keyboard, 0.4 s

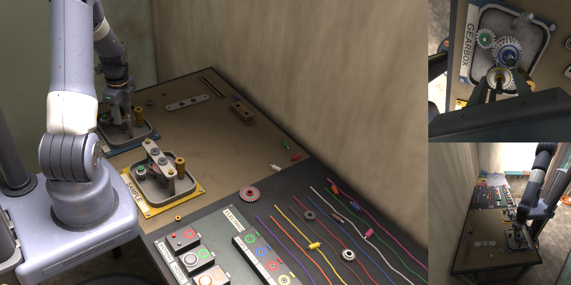R -281 861 1092, 0 100 0, 39 0 92, 47. Base. Camera 939, 1 67 75, 100 -1 0

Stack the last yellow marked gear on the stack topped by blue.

> z10
